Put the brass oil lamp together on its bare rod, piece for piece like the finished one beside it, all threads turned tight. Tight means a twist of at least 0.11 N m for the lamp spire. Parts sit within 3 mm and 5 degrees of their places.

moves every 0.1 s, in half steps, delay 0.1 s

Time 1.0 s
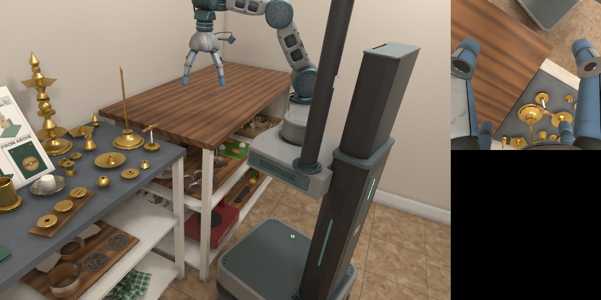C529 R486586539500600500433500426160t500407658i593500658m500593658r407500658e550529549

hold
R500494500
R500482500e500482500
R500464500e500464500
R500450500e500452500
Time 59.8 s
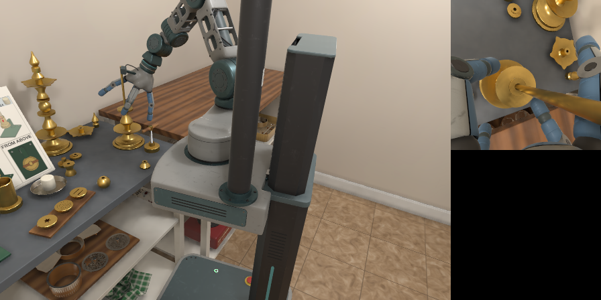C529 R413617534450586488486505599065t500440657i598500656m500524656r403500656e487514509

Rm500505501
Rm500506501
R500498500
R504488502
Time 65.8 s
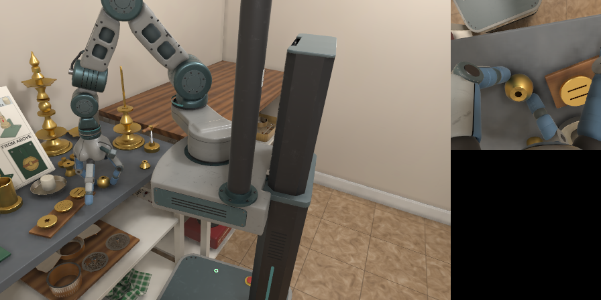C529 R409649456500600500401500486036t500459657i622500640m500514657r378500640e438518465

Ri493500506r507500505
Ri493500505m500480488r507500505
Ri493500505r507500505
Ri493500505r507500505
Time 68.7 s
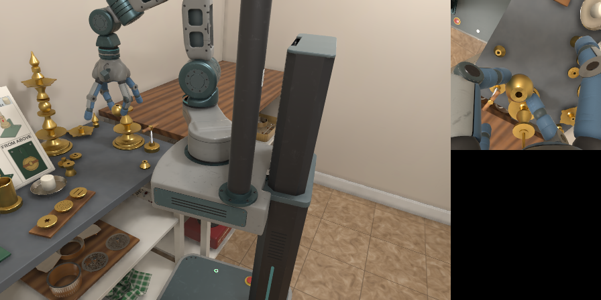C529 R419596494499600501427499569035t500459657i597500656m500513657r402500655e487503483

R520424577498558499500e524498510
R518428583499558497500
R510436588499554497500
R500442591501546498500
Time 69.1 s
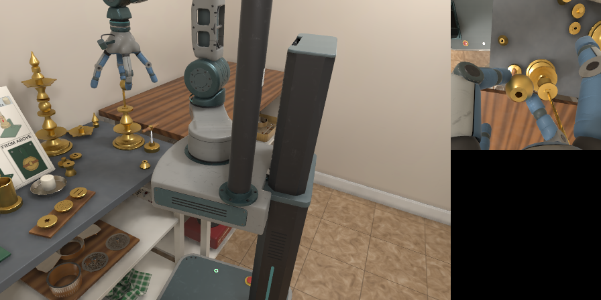C529 R424580511500600500463500593035t500459657i597500656m500513657r402500655e489503485

R494450595500534500500
R483458595500522500500
R478468580503512499500
R476480553
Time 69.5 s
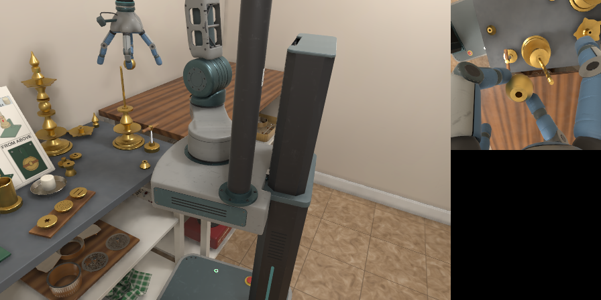C529 R422570531500600499485501599035t500459657i597500656m500513657r402500655e480504491

R481490525502500501500
R485496509
R488498502
hold
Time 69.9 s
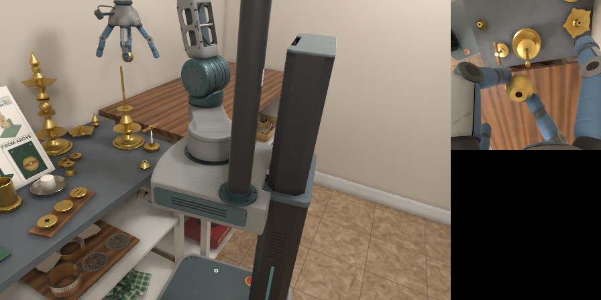C529 R418568536500600500486500599035t500459657i597500656m500513657r402500655e476505494

hold
hold
R495500496
R490502492
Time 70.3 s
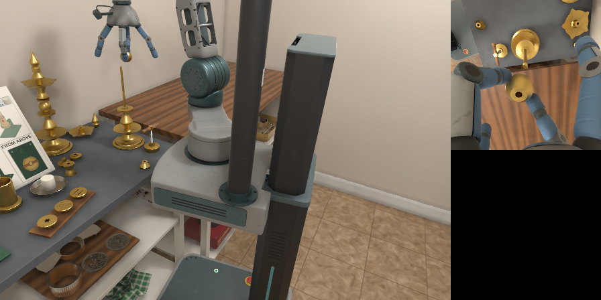C529 R418568536500600500486500599035t500459657i597500656m500513657r402500655e476505493

R485502490
R483504489
R483506489
R487506490
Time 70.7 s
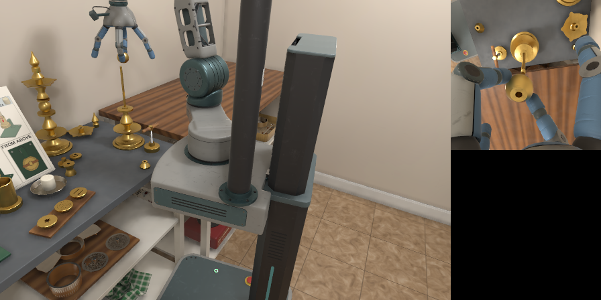C529 R414570534500600500486500599035t500459657i597500656m500513657r402500655e474505493

R493508495
R498510499
R500512500
R500510500
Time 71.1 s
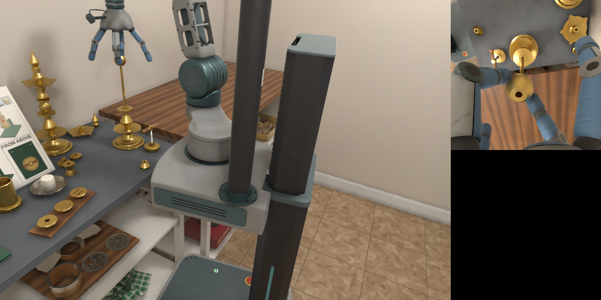C529 R413572533500600500486500599035t500459657i597500656m500513657r402500655e473505493

R500506500
hold
hold
hold
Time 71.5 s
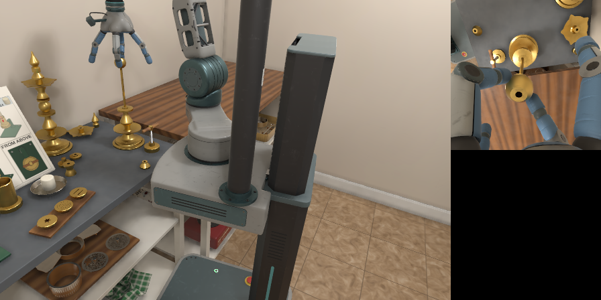C529 R413573533500600500486500599035t500459657i597500656m500513657r402500655e473505493

R501506498
R502514501499500502500
R503520503496500516500
R506524502491500529500
R508528501488500534500
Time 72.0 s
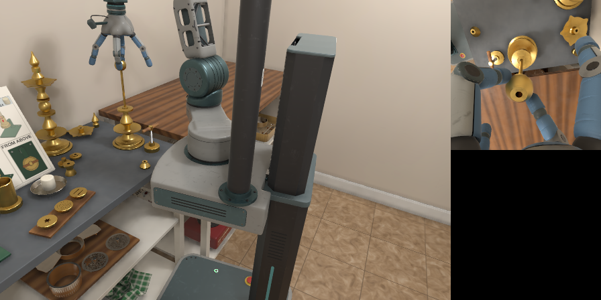C529 R413577533493600499486500599035t500459657i597500656m500513657r402500655e478505494

R506536502488500536500
R504542502487502538500
R506548502487502538500e543506522
R506554502488502536500
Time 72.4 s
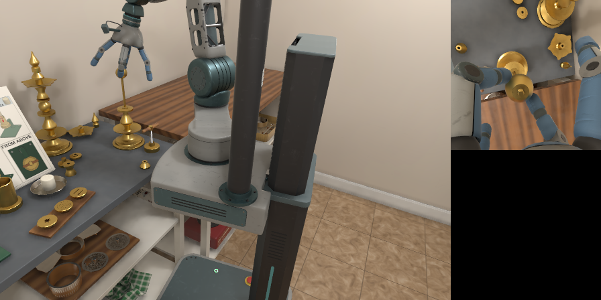C529 R413585534468594490486505599034t500460657i597500656m500513657r402500655e487505497

R504560502488502534500
R502562501493502523500
R500564500
R498566499
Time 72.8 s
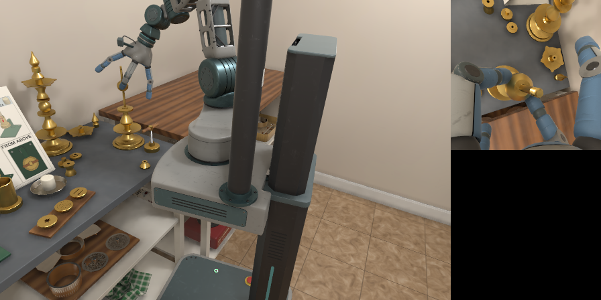C529 R414598534450585485486509599033t500460657i597500656m500512656r402500655e489507503

R498564499
R498548499
R498530499
R498516499
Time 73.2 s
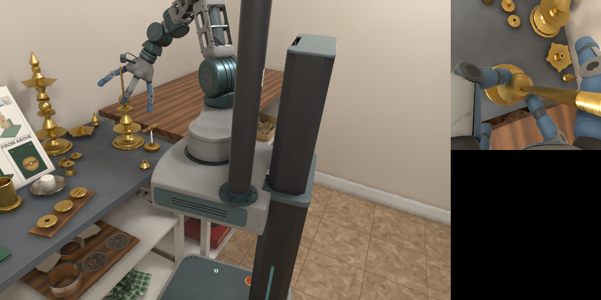C529 R414609534450585485486509599032t500460657i597500656m500512656r402500655e486509507

hold
R498502499
hold
hold
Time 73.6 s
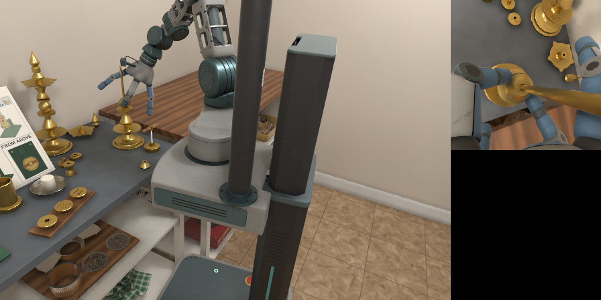C529 R414611534450585485486509599032t500460657i597500656m500512656r402500655e485510507

R500500500
hold
hold
hold
R500498500
Rm500483490
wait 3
R500500500t500506499m500492496
Rt500499500m500501500
Rt500498500m500502500
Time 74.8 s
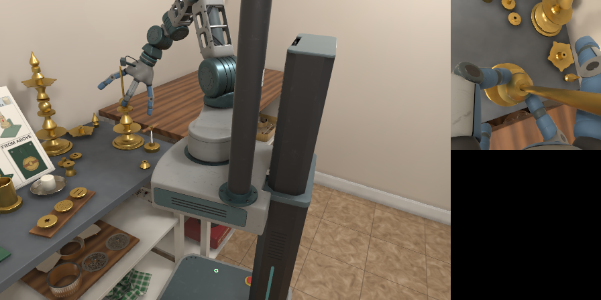C529 R414610534450585485486509599034t500459657i597500656m500513656r402500655e485509507

Rt500496500m500504500
Rt500488500i509500495m500520500r491500496
Rt500480500i515500492m500536500r483500490
Rt500487501i515500491m500530501r482500489
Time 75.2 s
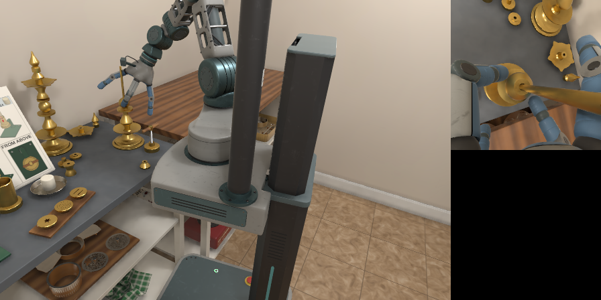C529 R414611534450585485486509599064t500447657i604500652m500530657r395500652e485509507

Rt500498500i517500488r486500490
Rt500506500i512500491m500506500r489500492
Rt500509500i509500494r492500494
Rt500508500i505500496
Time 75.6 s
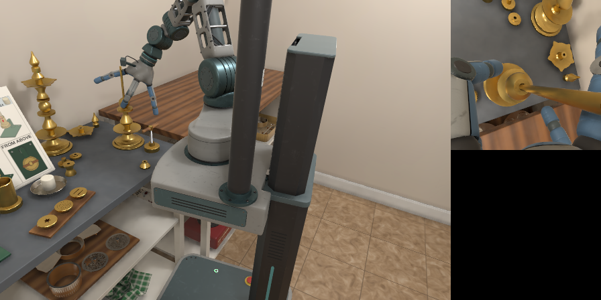C529 R414611534450585485486509599082t500447657i620500641m500548657r379500641e485509507

Rt500505500i503500497r498500498
Ri502500498r499500499
Rr499500499
R502496501
R504488502
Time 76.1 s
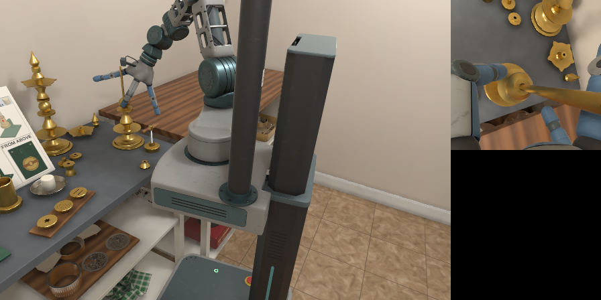C529 R414610534450585485486509599077t500452657i624500639m500548657r376500638e486509507

R505474504
R500460504
R487444499506490500500
R467432491516474502500
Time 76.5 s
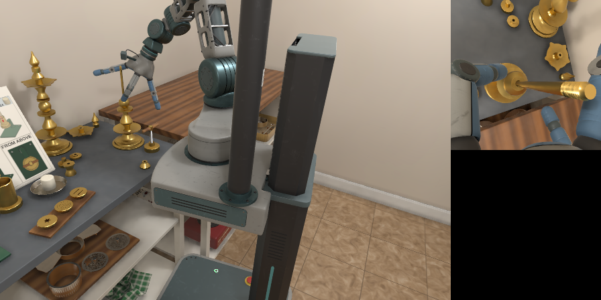C529 R414602534450585485483507598077t500452657i624500638m500548657r376500638e488508504

R457434483524456503500
R455446478529444503500
R458460476530440501500
R457472472530438499500
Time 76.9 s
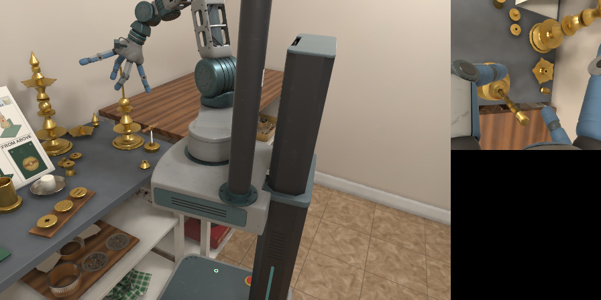C529 R405590530454587485448488585077t500452657i624500638m500548657r376500638e485506500

R457480468529438497500
R456488465528438494500
R457496461527436492500
R460504460525436493500
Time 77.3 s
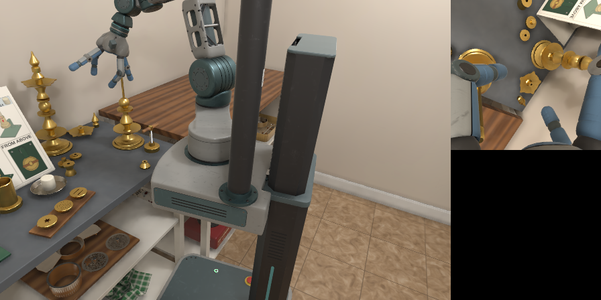C529 R396587523465592484415476548077t500452657i624500638m500548657r376500638e477507499

R463514459523436492500
R466522460522436494500
R468530461522434494500
R473536461521434496500e459516494
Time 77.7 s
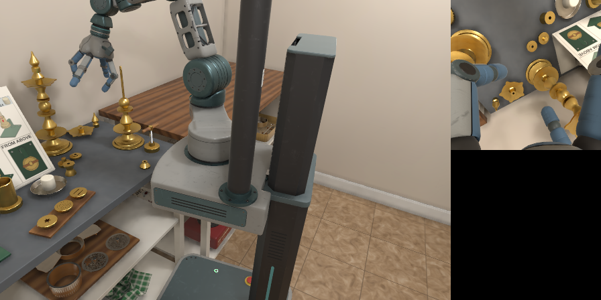C529 R389592514477596486403476498077t500452657i624500638m500548657r376500638e467509497

R472550458520440493500
R470566456519450490500
R467584454518468488500
R470596458517488485500
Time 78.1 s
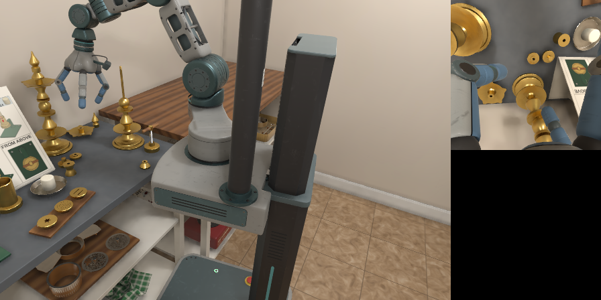C529 R383606505488599492409486461077t500452657i624500638m500548657r376500638e455513494

R476602464512498486500
R480604470510500487500
R485598479507502488500
R490586487
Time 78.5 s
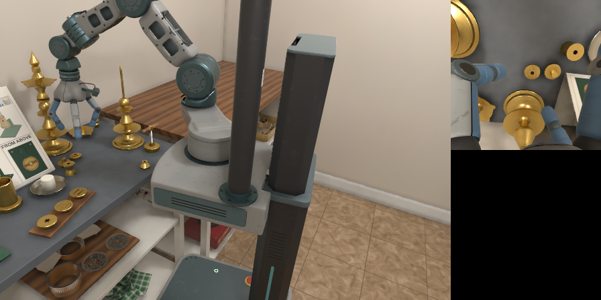C529 R379625499498600499409498459077t500452657i624500638m500548657r376500638e442519490

R494566493501500498500
R498548499
R500528500
hold
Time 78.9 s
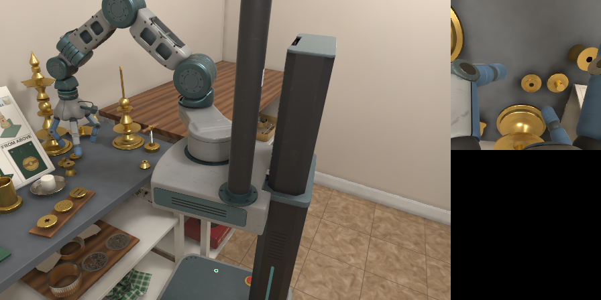C529 R378639498500600500409500459077t500452657i624500638m500548657r376500638e432527490

hold
hold
Rt500501500m500503500
Rt500507502m500509501
hold
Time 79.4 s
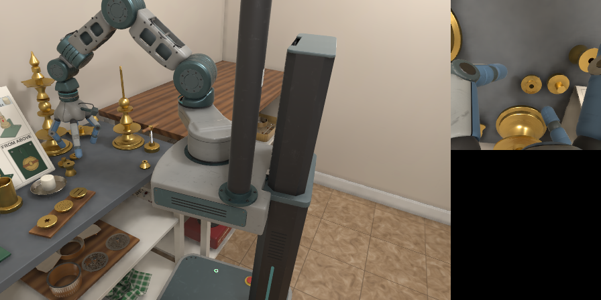C529 R378639498500600500409500459078t500452657i624500638m500549657r376500638e433527489

Rt500508501m500508500
Rt500510499m500505499
Rt500511499
Rt500510499m500502500
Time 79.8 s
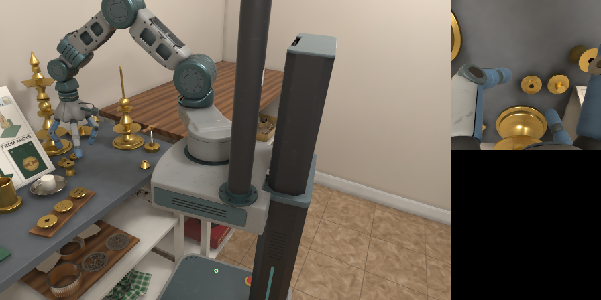C529 R378639498500600500409500459075t500464659i624500638m500558657r376500638e433527490

hold
hold
hold
R498522499t500506500m500495500
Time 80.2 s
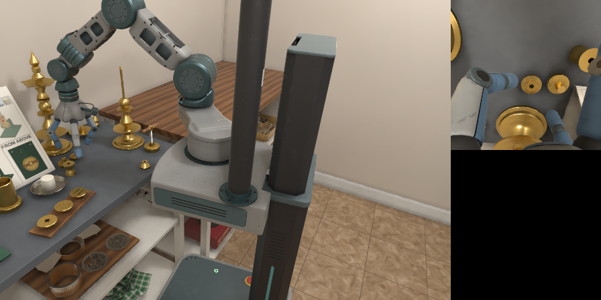C529 R378639498500600500409500459069t500472658i624500638m500560658r376500638e433527490

R498542499e488528504
R498548499t500506500m500495500
R502542501t500506500m500495500
R500532500t500506500m500495500
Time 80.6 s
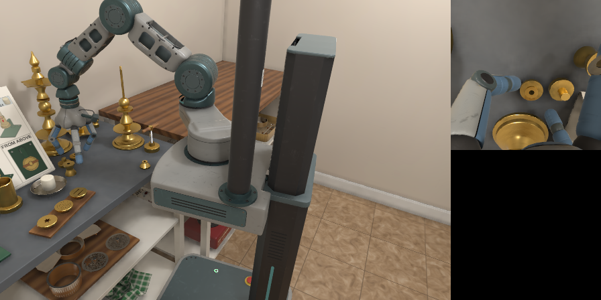C529 R378647498500600500409500459058t500478658i624500638m500555658r376500638e429533490

R500522500t500506500m500495500
R500512500t500506500m500495500
R500506500t500506500m500495500
Rt500506500m500495500
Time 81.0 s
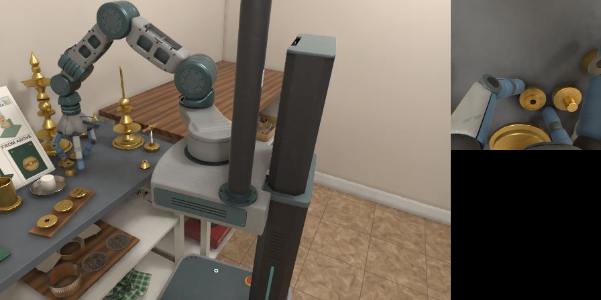C529 R378651498500600500409500459045t500486658i624500638m500550658r376500638e428534490

R498506499t500506500m500495500
R498506499500500500500m500495500
Rt500500499m500494500
Rt500504498m500495499
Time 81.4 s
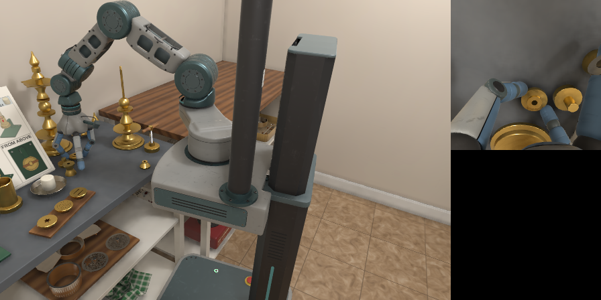C529 R378650498500600500409500459036t500490659i624500638m500545658r376500638e428534490

Rt500509495i498500502m500488497r503500502
Rt500514493i494500505m500483495r506500506
Rt500514492i493500506m500481494r507500506
Rt500513493i493500506m500481494r507500505
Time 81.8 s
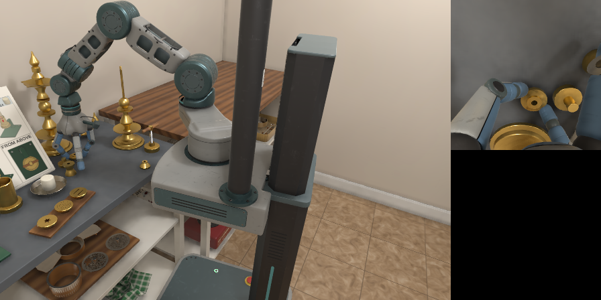C529 R378651498500600500409500459032t500492657i620500641m500543658r380500642e428534490

Ri493500505r507500505
Ri493500505r507500505
Ri493500505r507500505
R500502500i493500505r507500505
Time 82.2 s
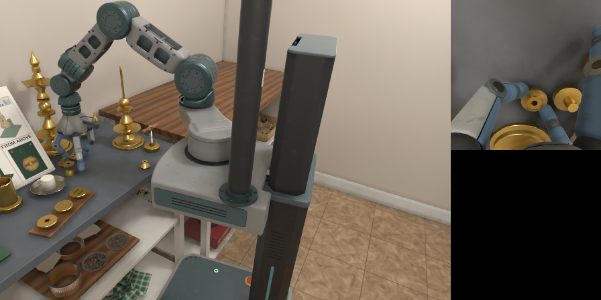C529 R378651498500600500409500459032t500492657i612500648m500543657r388500648e428534490

R501494498i493500505r507500504
R506482496i496500502r507500504
R518462492500502500500i500500499m500480494
R529442488500504500500i503500498r505500503
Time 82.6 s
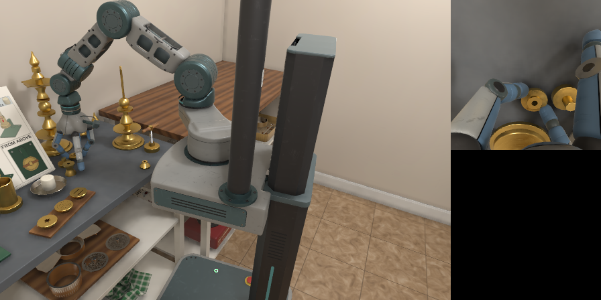C529 R379648498500600500409500459032t500492657i606500653m500544657r396500653e430531490

R537422483500512500500
R545408479501522498500
R544400481498536495500
R542398482497550492500
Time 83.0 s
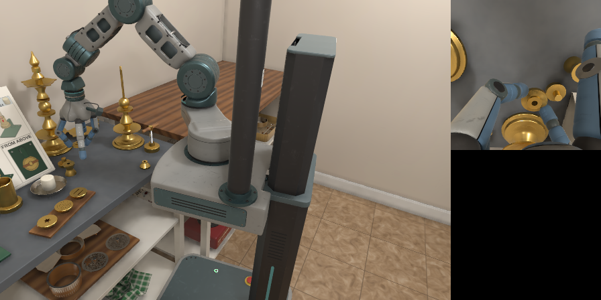C529 R387631494500600500404500470032t500492657i608500651m500544657r400500655e444518487

R538396487496560488500
R536394491496566483500
R533392498498568484500
R531392504501568487500
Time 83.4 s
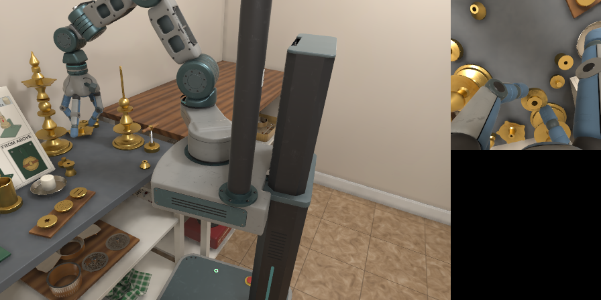C529 R395609491508600496401508514032t500492657i608500651m500544657r401500655e455510486

R530390512503566493500
R526392521506566496500e553482502
R527398535507568503500
R529404551508568507500
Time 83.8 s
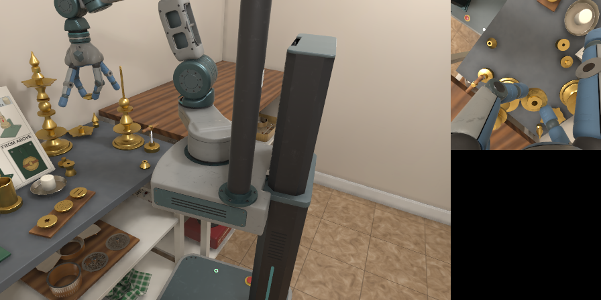C529 R401586495509600495420510560032t500492657i608500651m500544657r401500655e467505486

R529416566510564508500
R530432579508558507500
R534454592507546505500
R537472599503532503500
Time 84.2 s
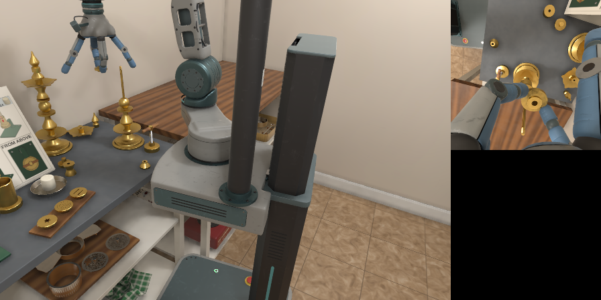C529 R408570510501600499454501589032t500492657i608500651m500544657r401500655e476504487

R539494596502518501500
R538508587502508501500
R530510560
R518510531
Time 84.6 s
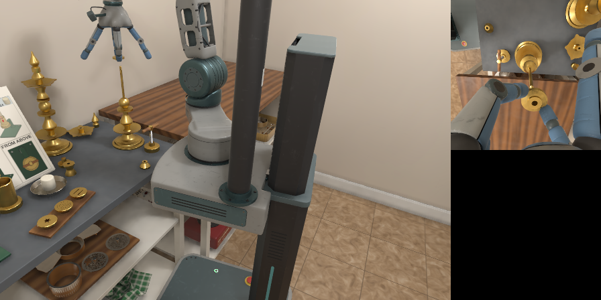C529 R415569527500600500465500594032t500492657i608500651m500544657r401500655e477504490

R507508509
R501506498501500498500
Rt500511494i501500499
hold
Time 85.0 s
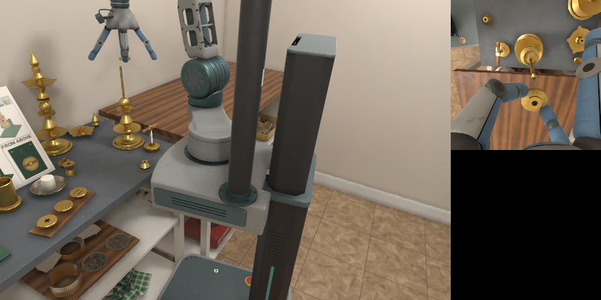C529 R417570531500600500466500594032t500492657i608500651m500544657r401500655e477504491

hold
hold
R496500494
R494502489
R490502481
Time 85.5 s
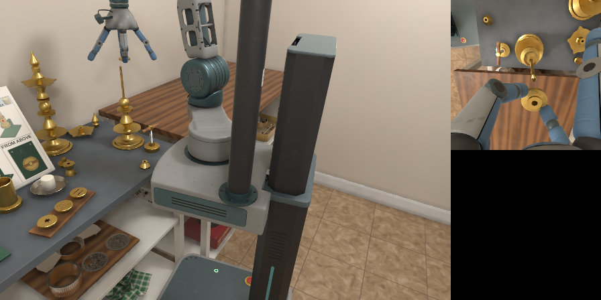C529 R417571530500600500465500594032t500492657i609500650m500544657r401500655e477504491

R489504478
R490506481
R493508484
R495508491
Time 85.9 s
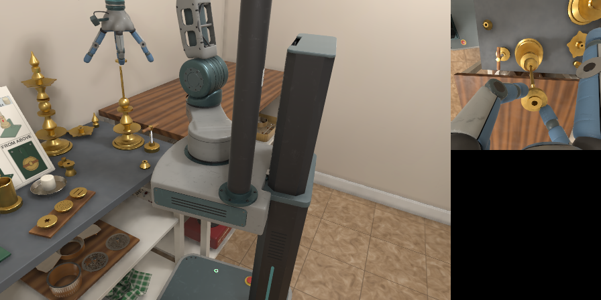C529 R415572527500600500465500594032t500492657i609500650m500544657r401500655e477504490

R499510497
R500514500
R500514500
hold
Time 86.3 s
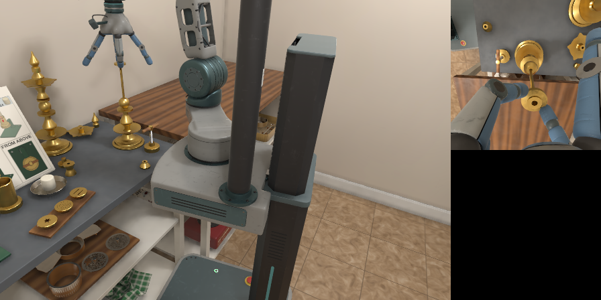C529 R414574526500600500465500594032t500492657i609500650m500544657r401500655e477504490

hold
hold
R502508501
R502516501501500503500
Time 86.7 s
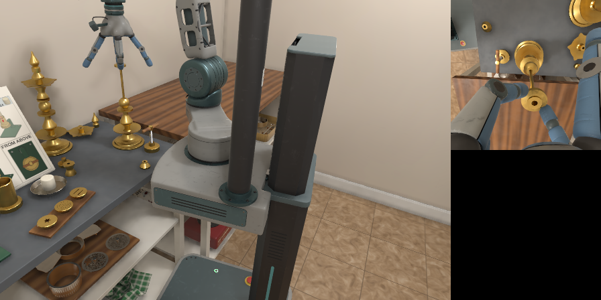C529 R414575526500600500465500594032t500492657i609500650m500544657r401500655e477504490

R503520503498500514500e531500508
R506520502493500527500
R507526503489500537500
R506532502489500539500
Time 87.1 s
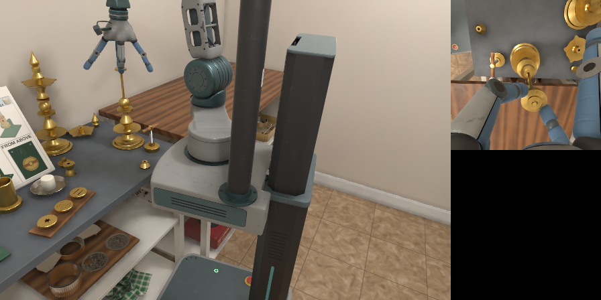C529 R415580526487599498465498594032t500492657i609500650m500543657r401500655e485504491

R506538502489498537500
R506542502489498537500
R506550502489498537500
R506554502490498535500
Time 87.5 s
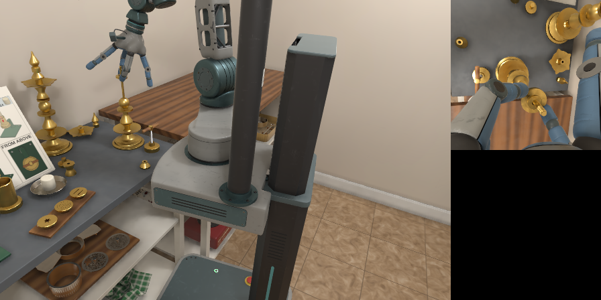C529 R415588526462592490465496594032t500492657i609500650m500543657r401500655e493504493

R504562502493500523500
R502566501
R500552500
R500532500
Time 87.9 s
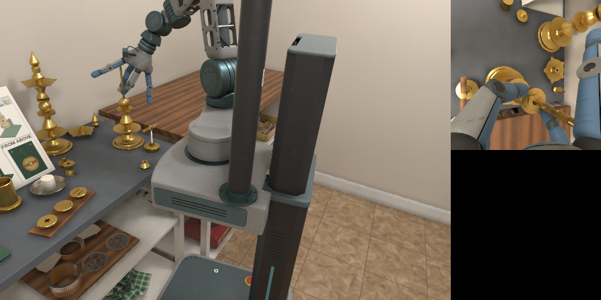C529 R415601526450586486466495594032t500492657i609500650m500543657r401500655e492506498

R500516500
R500508500
hold
hold
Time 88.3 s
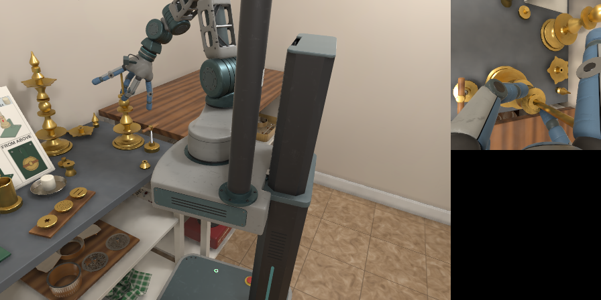C529 R415604526450586486466495594032t500492657i609500650m500543657r401500655e491506499

Rt500505497m500489497
Rt500499500m500499500
Rt500498500m500502500
Rt500496500m500504500
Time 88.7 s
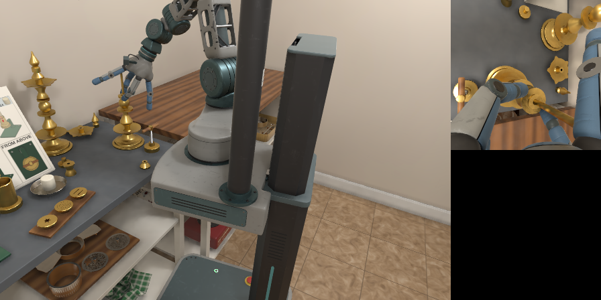C529 R415604526450586486466495594034t500491658i609500650m500544657r401500655e491506499

Rt500484500i504500497m500510500r493500496
Rt500460499i507500495m500522500r486500492
Rt500466500i510500492r482500488
Rt500476499i509500492m500510499r484500488
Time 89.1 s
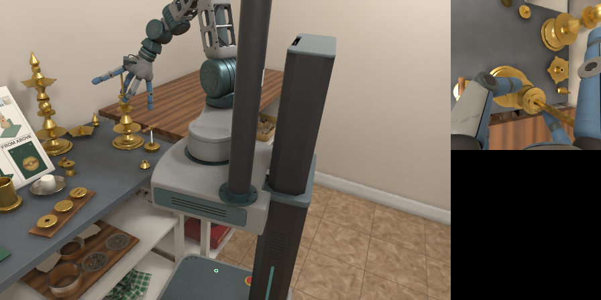C529 R415604526450586486466495594077t500463658i614500647m500559658r392500650e491506499

Ri508500493m500499500r489500491
Rm500493500
Ri503500497m500491500r496500496
Ri502500498m500490500
